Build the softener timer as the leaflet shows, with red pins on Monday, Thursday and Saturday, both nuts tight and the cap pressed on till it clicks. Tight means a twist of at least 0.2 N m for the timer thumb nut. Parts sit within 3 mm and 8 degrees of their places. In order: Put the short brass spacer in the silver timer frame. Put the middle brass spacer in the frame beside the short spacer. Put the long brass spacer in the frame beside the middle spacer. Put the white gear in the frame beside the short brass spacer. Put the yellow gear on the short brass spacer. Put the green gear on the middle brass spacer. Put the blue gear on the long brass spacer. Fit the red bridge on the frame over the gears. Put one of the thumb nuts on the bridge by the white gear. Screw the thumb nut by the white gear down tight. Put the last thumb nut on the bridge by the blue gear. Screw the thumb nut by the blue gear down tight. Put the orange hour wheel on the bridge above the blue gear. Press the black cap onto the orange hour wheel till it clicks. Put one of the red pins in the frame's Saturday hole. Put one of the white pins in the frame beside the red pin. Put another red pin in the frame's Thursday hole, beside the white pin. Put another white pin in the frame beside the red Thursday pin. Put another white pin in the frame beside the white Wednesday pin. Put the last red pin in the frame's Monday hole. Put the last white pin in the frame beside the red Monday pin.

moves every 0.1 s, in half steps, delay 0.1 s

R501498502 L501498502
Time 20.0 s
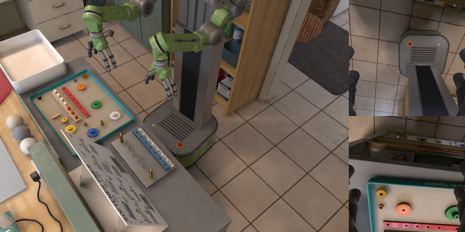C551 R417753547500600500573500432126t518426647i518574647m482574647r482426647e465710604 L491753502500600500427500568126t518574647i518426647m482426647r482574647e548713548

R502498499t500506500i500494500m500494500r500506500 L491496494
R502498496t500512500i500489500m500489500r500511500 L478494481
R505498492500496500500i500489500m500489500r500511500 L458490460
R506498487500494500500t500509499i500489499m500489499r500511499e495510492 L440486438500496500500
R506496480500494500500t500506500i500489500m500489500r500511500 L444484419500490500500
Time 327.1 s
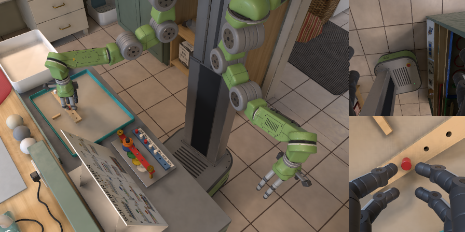C551 R389767486500600500487500599021t518481647i518518647m482519647r482481647e457709522 L601749381500600500414500449126t518574647i518426647m482426647r482574647e573708449

R502518501
R500514500
R499508502
R500504503
hold
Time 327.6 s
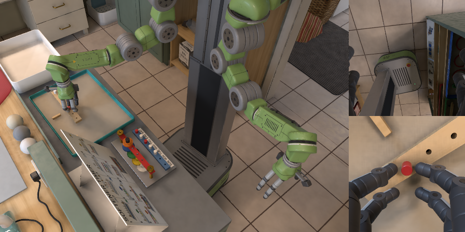C551 R389771486500600500487500599021t518481647i518518647m482519647r482481647e457711522 L601749381500600500414500449126t518574647i518426647m482426647r482574647e573708449

hold
Rt500504500i500496500m500497500r500503500
R502498501t500506500i500494500m500495500r500505500
Rt500506500m500495500r500505500
Rt500506500i500494500m500495500r500506500
Rt500501500i500499500m500495500r500506500
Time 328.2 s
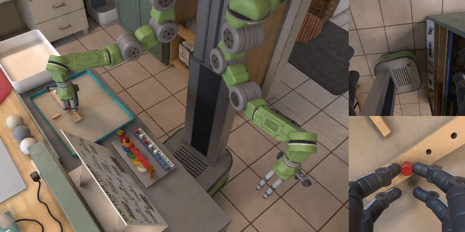C551 R389771486500600500487500599012t518486647i518514647m482515647r482485647e457711522 L601749381500600500414500449126t518574647i518426647m482426647r482574647e573708449

Rt500500499i500499499m500495500r500506500
Rm500495500r500506500
Rm500495500r500506500
Rm500495500
Rt500505498i500493497m500495497r500506497
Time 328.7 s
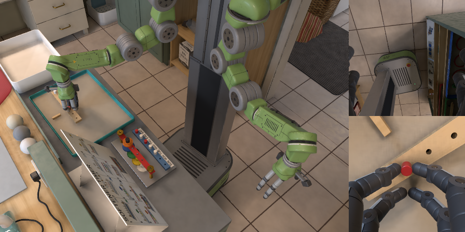C551 R389771486500600500487500599012t518486647i518514647m482508647r482493647e457711522 L601749381500600500414500449126t518574647i518426647m482426647r482574647e573708449

Rt500509497i500487495m500490494r500510494
Rt500506498i500491497m500494496r500507496
Rm500494497
Rt500506498
Ri500491497m500493497r500507497
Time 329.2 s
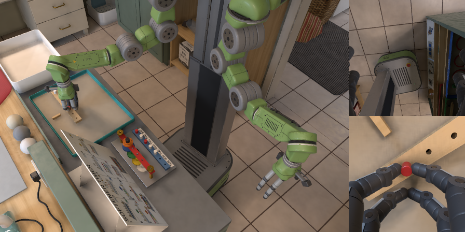C551 R389771486500600500487500599010t518487646i518513646m482507646r482495646e457711522 L601749381500600500414500449126t518574647i518426647m482426647r482574647e573708449

hold
Ri500490497m500492497
Rt500507497i500490496r500508496
Ri500489496
Rm500491496
Rr500509496
Rt500508497
Ri500488496m500490496
Ri500488495r500510495
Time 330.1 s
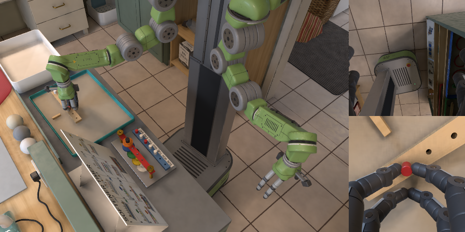C551 R389771486500600500487500599009t518488646i518513647m482507646r482495646e457711522 L601749381500600500414500449126t518574647i518426647m482426647r482574647e573708449

R502496501i500487495m500489495
R502480501
R504462501t500509497r500511495
R519442492t500509496i500487494
R540432478t500510496i500486494m500488494r500512494
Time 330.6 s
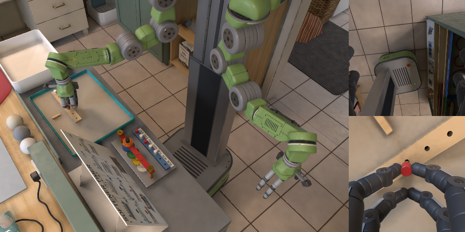C551 R390766486500600500487500599009t518488647i518512647m482507646r482495646e458710522 L601749381500600500414500449126t518574647i518426647m482426647r482574647e573708449

R568432460t500511495i500484493m500486493r500514493
R591442444i500483493
R605456436m500486493
R611466432t500511495
R613476432
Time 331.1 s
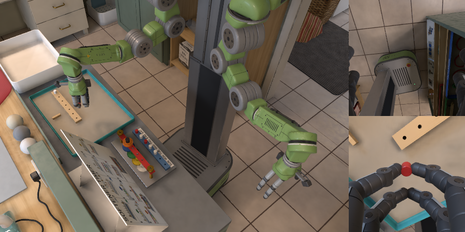C551 R410752473499600500487500599008t518488646i518512647m482506646r482495646e467706521 L601749381500600500414500449126t518574647i518426647m482426647r482574647e573708449

R613480432
R613484432
R615488430
R615492430
R615494430
